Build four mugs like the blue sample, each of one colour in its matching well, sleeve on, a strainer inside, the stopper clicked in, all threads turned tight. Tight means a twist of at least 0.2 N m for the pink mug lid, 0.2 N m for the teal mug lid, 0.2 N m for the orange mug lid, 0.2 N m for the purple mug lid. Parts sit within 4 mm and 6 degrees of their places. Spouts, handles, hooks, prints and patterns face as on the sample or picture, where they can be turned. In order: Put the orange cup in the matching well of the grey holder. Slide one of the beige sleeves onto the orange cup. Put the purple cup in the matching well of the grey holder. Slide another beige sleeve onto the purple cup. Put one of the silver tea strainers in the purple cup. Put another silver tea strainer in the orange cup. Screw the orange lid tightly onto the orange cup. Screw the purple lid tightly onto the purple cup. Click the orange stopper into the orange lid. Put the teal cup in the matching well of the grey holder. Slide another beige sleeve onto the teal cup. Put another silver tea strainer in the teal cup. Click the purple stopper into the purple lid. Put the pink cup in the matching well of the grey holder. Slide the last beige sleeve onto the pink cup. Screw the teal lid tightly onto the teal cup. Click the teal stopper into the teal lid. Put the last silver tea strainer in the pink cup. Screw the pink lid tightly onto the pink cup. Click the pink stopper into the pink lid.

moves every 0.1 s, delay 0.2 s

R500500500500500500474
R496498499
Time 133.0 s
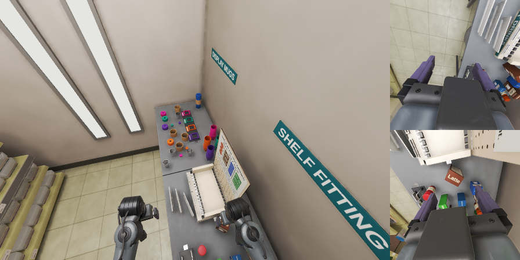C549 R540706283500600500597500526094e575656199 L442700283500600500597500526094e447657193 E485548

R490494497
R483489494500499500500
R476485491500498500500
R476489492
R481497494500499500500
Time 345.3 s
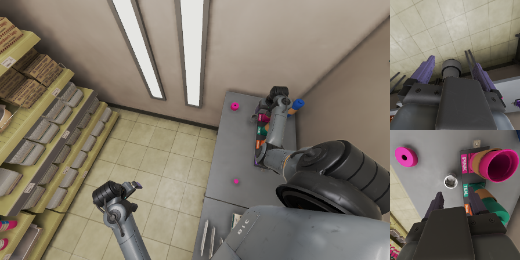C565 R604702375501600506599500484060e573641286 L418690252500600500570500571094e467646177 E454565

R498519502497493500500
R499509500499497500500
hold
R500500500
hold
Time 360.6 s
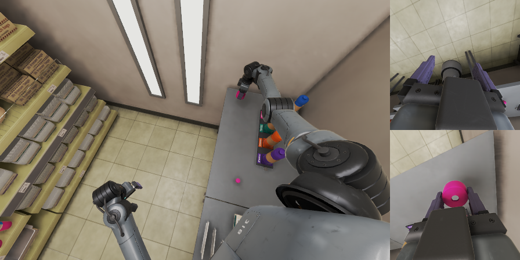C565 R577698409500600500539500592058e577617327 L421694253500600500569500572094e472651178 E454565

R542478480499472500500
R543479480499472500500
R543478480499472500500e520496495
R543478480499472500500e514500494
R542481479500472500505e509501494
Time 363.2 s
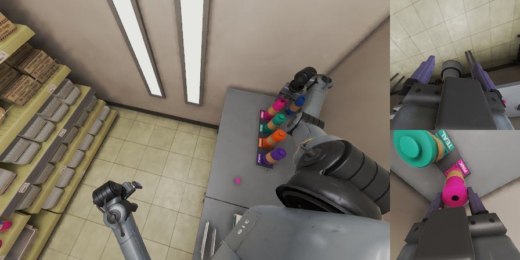C565 R632686385500600500423500563058e602622311 L421694253500600500569500572094e471651178 E454565

R500494500
R500487500e492502504
R500482500e487504505
R500484500e486504505
R500490500
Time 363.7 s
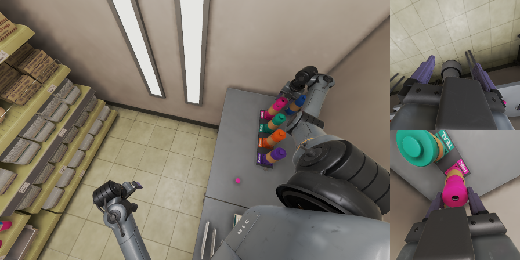C565 R632683385500600501423500563058e601622312 L421694253500600500569500572094e472651178 E454565

hold
hold
hold
R500505500
R500510500
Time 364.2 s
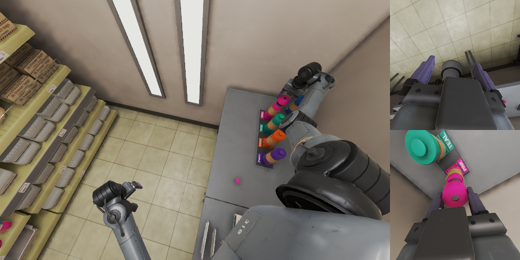C565 R632679385500600500423500564058e597623313 L421694253500600500569500572094e471651178 E454565

R500512499
R500512499
R500511500
R500508500
R500505500
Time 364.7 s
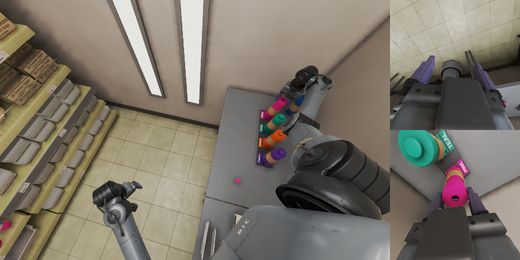C565 R632685384500600500423500563058e599624311 L421694253500600500569500572094e472651178 E454565

R500504500
hold
hold
hold
R500495499
R500487499
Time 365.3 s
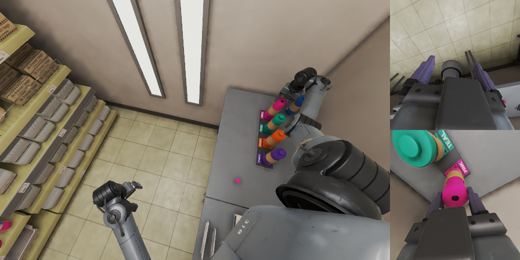C565 R636689378500600501424499564058e603627304 L424697249500600500570500571094e473654174 E454565

R500482500
R500483501e490499507
R500490500e493500504
Re497500502
hold
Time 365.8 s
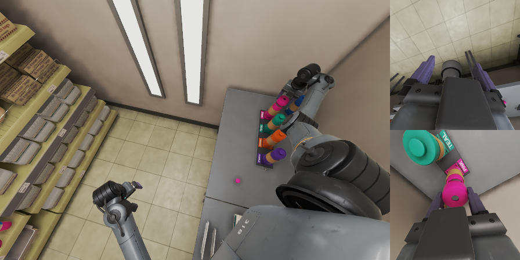C565 R632680385500600501423500564058e597624313 L421694253500600500569500572094e471651178 E454565

hold
hold
hold
R500505500
R500510501
R500512501
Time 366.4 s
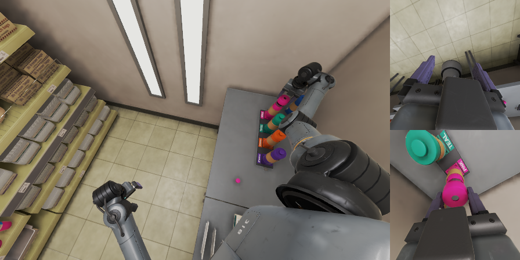C565 R632679384500600500423500564058e596624313 L421694253500600500569500572094e471651178 E454565

R500512500
R499510500
R500508500500500501500
R500506500
R500504500
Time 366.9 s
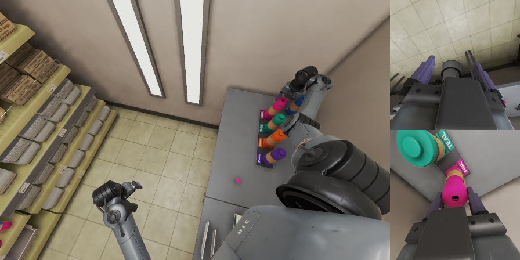C565 R632685385500600500423500564058e599624311 L421694253500600500569500572094e471651178 E454565

hold
hold
hold
R501502500
R500503500500503500500
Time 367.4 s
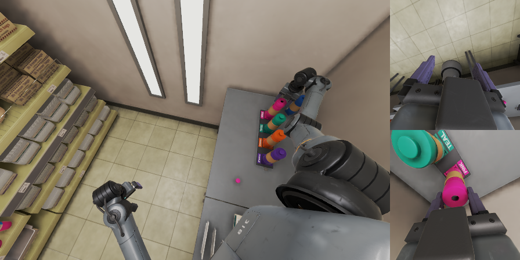C565 R632687385500600500423499563058e600624310 L421694253500600500569500572094e472651178 E454565

R500502500500522500500
R500501500500543500500
R499501500500552500500
R499501499500554500500
R499501500500554500500
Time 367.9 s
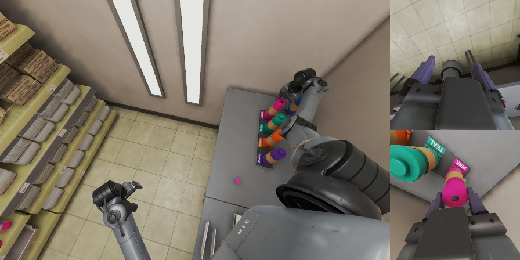C565 R632688385500600500457500590058e598626309 L421694253500600500569500572094e471651178 E454565

R499501500500553501500
R499501500500553501500
R499501500500554500500
R499501500500553500500
R499501500500553500500
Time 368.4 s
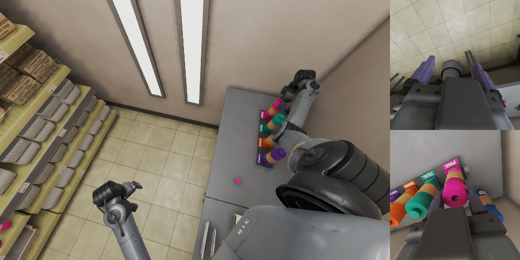C565 R632688384500600500555500584058e591632306 L421694253500600500569500572094e471651178 E454565

R499501500500553500500
R499501500500553500500
R499501501500553500500
R499501501500553501500
R500501501501553501500
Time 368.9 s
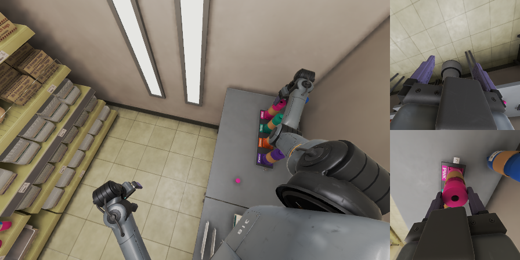C565 R631688384500600500600500497058e588634305 L421694253500600500569500572094e471651178 E454565

R499501501501553500500
R499501501500553500500
R500501501500553501500
R500501501501553501500
R500501501501554500500
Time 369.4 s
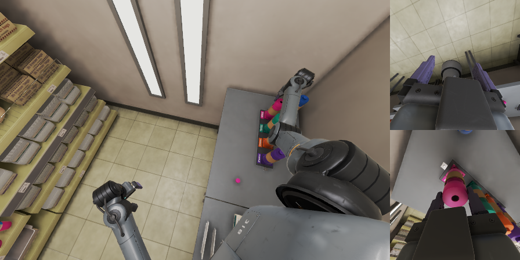C565 R631688385500600499550500413058e588633307 L421694253500600500569500572094e471651178 E454565

R500501501500554500500
R500501502500553500500e497487517
R500501501501553500500
R500501501501553500500
R501501501501553500500
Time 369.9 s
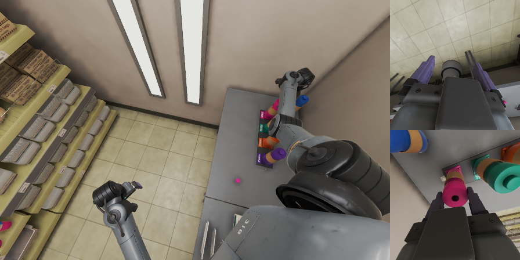C565 R631688385500600499452499412058e587628313 L421694253500600500569500572094e471651178 E454565

R501501501500553500500
R501501500500553500500
R500501500501553500500
R500501500500553500500
R500501500500554500500
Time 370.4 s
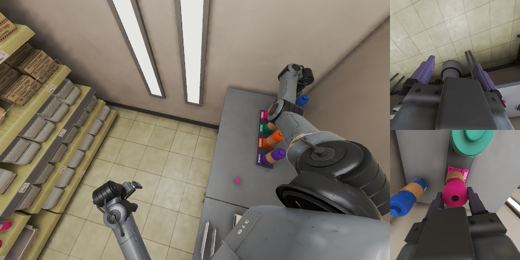C565 R636691378499600500400499497058e588622317 L424697249500600500570500571094e473653174 E454565

R500501500500554500500
R500501499500550500500
R500501500500536500500
R500501500500520500500e501498501
R500501500500508500500
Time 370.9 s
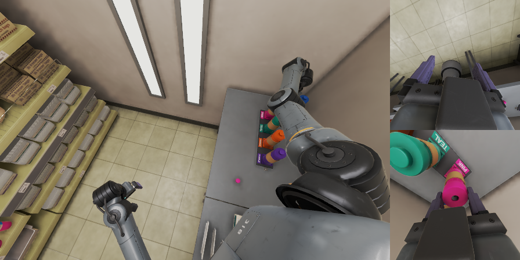C565 R632689385500600500440500580058e583611329 L421694253500600500569500572094e472651178 E454565

hold
hold
R500501500500500500510
hold
hold
hold
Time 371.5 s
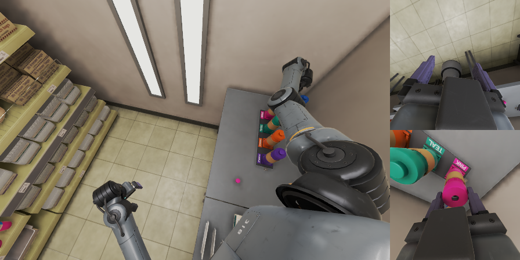C565 R632689385500600500450500587058e583611330 L421694253500600500569500572094e471651178 E454565

hold
hold
R500499500500495500500
R500499500500477500500
R500500500500457500500
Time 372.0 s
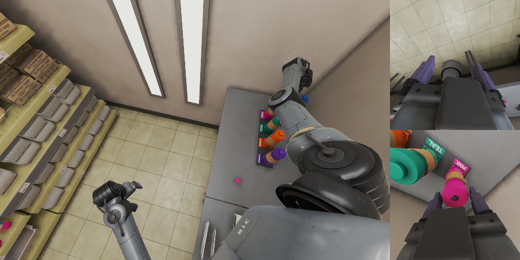C565 R632689385500600500450500587068e583611330 L421694253500600500569500572094e472651178 E454565

R500501500500448501500
R500500500500446500500e503515489
R500499500501446500500
R499500500500446500500
R500500500500447500500
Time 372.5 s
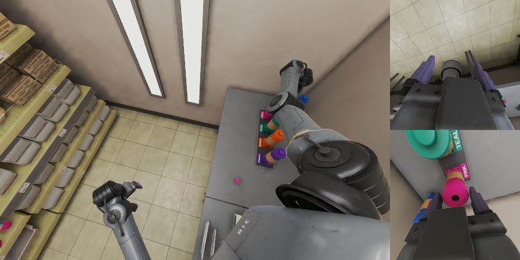C565 R632689385500600500404500529068e583615326 L421694253500600500569500572094e472651178 E454565

R500500500500447501500e505518481
R500500500500446501500
R500501499501446500500
R500500501501447500500
R500500500500447500500
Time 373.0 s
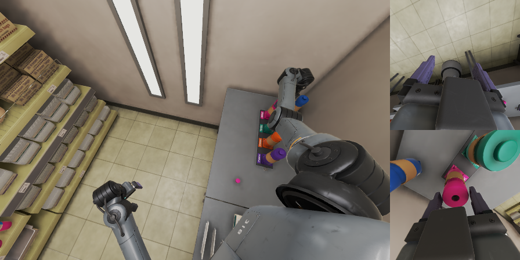C565 R632689384500600499426499433068e586624317 L421694253500600500569500572094e472651178 E454565

R500500500500447500500
R500500500501447500500
R500500500501446501500
R500500500500450500500
R501500500500470500500
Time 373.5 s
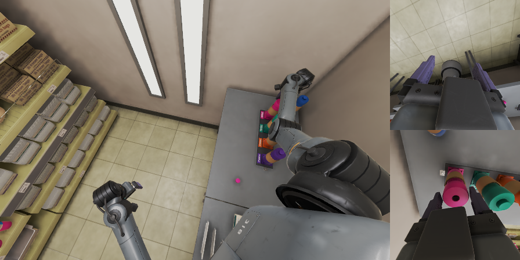C565 R631689385500600500519500402068e587631309 L421694253500600500569500572094e472651178 E454565

R500500500500490500500
hold
R500500500500501500488
hold
hold
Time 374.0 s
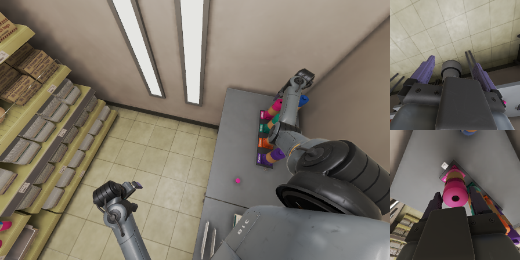C565 R632689385500600500563500422068e588633307 L421694253500600500569500572094e472651178 E454565

hold
hold
hold
R500500501500503500500
R500500501500522500496
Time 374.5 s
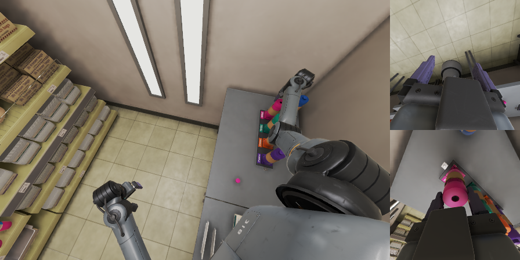C565 R632689384500600500562500422059e588633307 L421694253500600500569500572094e472651178 E454565

R500501500500542500500
R499501500500551500500
R499501500500552500500
R499501500500552500500
R500502500501552500500
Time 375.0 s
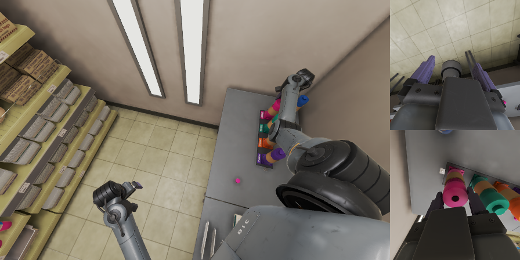C565 R632689385500600500514500401059e587631310 L421694253500600500569500572094e472651178 E454565

R500502501500552500500
R499501501500551500500
R499502500501552500500
R500502500501552500500
R500502500500552500500
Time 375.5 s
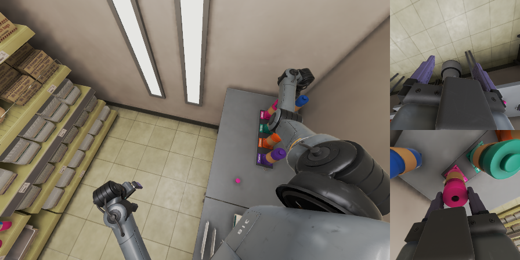C565 R632689385500600499425499434059e586624318 L421694253500600500569500572094e472651178 E454565

R499502500500552500500
R499502500500552500500e497487512
R499502500500551500500
R499502499500552500500
R500501499500550501500
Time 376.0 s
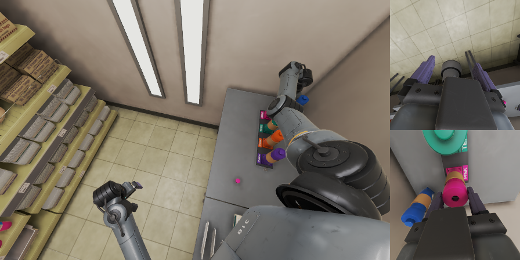C565 R636692378500600500404500529059e586618320 L424697249500600500570500571094e473654174 E454565

R500501500500537501500
R500500500500522500500
R499500500500510500500
hold
hold
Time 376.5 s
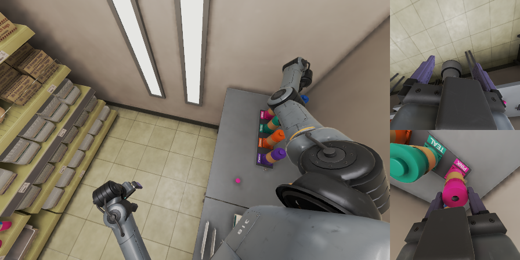C565 R632689384500600500447500585059e582610330 L421694253500600500569500572094e472651178 E454565

hold
R500500501500501501516
hold
hold
hold
hold
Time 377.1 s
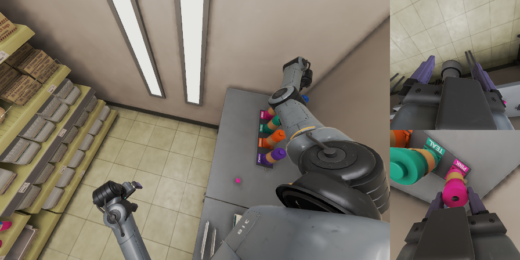C565 R632689385500600499449500586058e583610330 L421694253500600500569500572094e471651178 E454565

hold
R500495500500497500500
R499487500500492500500
R499482501501488499466e501510493
R495483503501485499500e506524482
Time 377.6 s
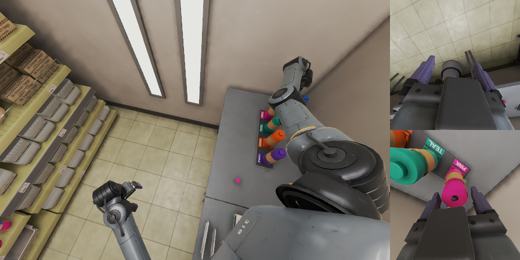C565 R631689385499600500448500585074e583609330 L421694253500600500569500572094e471651178 E454565

R488487502500484500500e512527477
R480490504499481501500e512523478
R466493509500474501500e505523478
R452498512500469501500e496525478
R445504510499466501500e488525479
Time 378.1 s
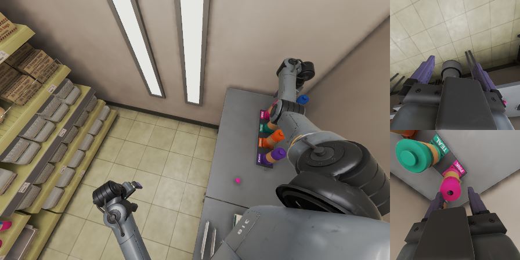C565 R627680387501600500426500567053e586619322 L421694253500600500569500572094e471651178 E454565

R445506508500465501500e482521484
R446508506500466500500e479517488
R447511504500466500500
R447512501500466501500
R447512497501466501500
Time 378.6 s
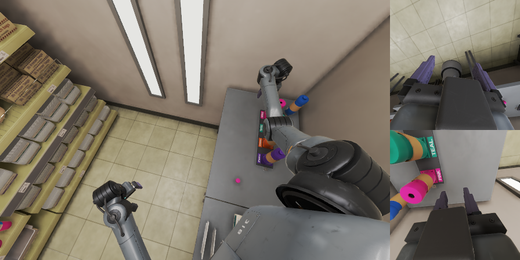C565 R599681391500600500401500511040e580631313 L421694253500600500569500572094e471651178 E454565

R448512493501467500500
R449513489500467500500
R450514485500466501500
R451513481500466501500
R453513477500467500500
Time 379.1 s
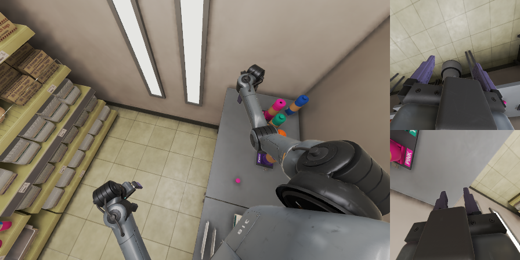C565 R570688389500600500414500448040e569638305 L421694253500600500569500572094e471651178 E454565

R455513473500467500500
R457513470500467500500
R460513467500466500500
R462513463500466501500
R465512461500467501500
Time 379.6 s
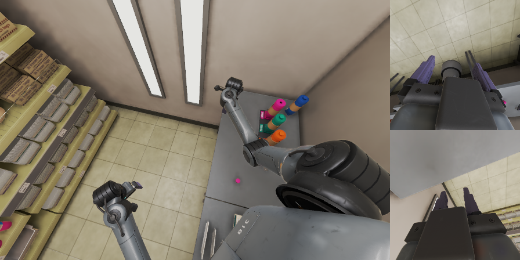C565 R544695375500600500463500407040e563645291 L421694253500600500569500572094e471651178 E454565

R467512459500467500500
R469512457500466500500
R472511455499466500500
R475511455499467500500
R478512459500469500500
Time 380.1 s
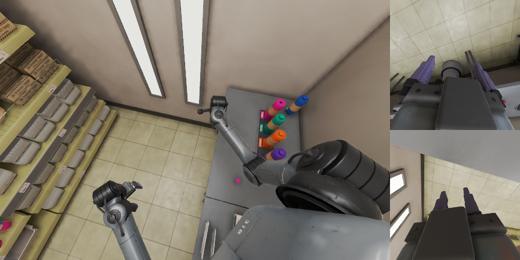C565 R525702353500600501527501404040e563650274 L421694253500600500569500572094e471651178 E454565

R482513465500472501500
R489512477500480501500
R495510489500488500500
R498505497500495500500
hold
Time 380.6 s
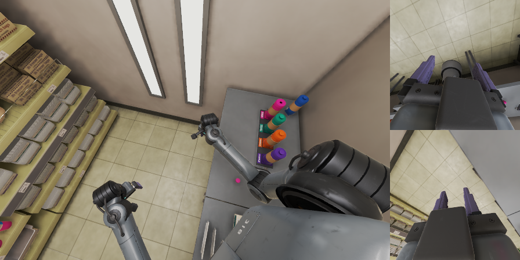C565 R515708333499600500573501432040e566651260 L421694253500600500569500572094e471651178 E454565

hold
hold
B499502495
B495508485
B491515472
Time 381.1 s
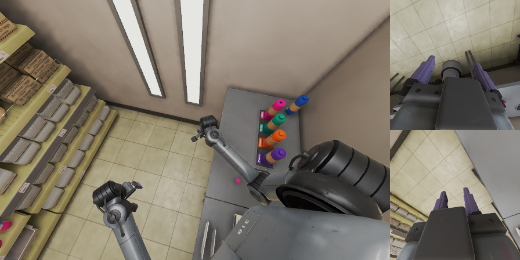C565 R514709332499600500576501435040e566651259 L421694253500600500569500572094e472651178 E454565

B487522459
B484527448
B481532439
B479536432
R500501499 B478538428
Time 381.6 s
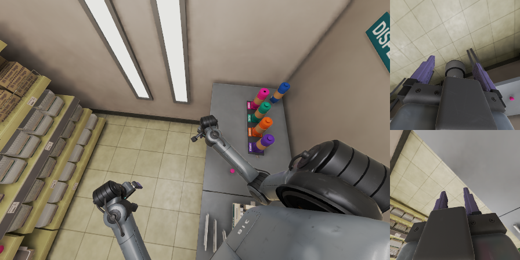C566 R521713330499600500574501432040e570655258 L426697254500600500572500570094e475654178 E454565

B478539426
B479538428
B480536431
B481533437
B483529446
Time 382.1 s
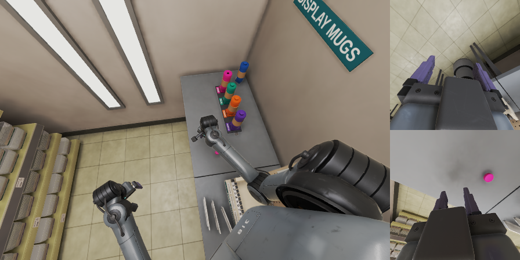C566 R517712329499600500574501432040e565653258 L421696253500600500572500570094e470653178 E454565

B486523457
B490516468
B495509481
hold
hold
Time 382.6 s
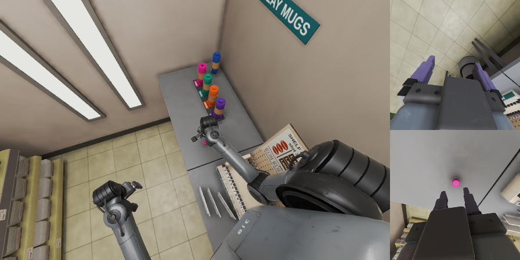C565 R515711330499600500575501434040e566653257 L422695252500600500570500571094e471652177 E454565

hold
hold
hold
hold
R500505500500496500500
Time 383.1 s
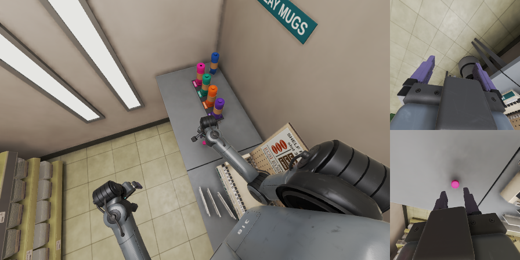C565 R515711331499600500576501435040e566653257 L421695252500600500569500572094e471652177 E454565

R500511499500492500500
R499518499500488500500
R499521499500485500500
R500518500500487500500
R500512500500491500500
